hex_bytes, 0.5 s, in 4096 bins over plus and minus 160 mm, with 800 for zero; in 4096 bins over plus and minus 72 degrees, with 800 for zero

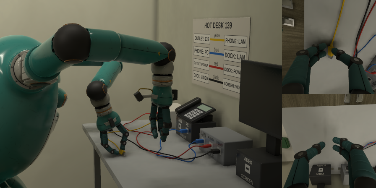R 60 317 1172, -1 100 0, -30 0 95, 19, tips 0 -18 145, 12 17 147, -12 17 147. L -82 448 1454, 31 94 13, 85 -34 41, 12, tips 0 15 145, 12 -15 147, -12 -14 146. Base. Camera 471, 0 17 99, 100 0 0

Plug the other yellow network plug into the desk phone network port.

800800800800800800D918008008008008008008008008007FD87D8549377FB803E48800800800800800800800800800800800800
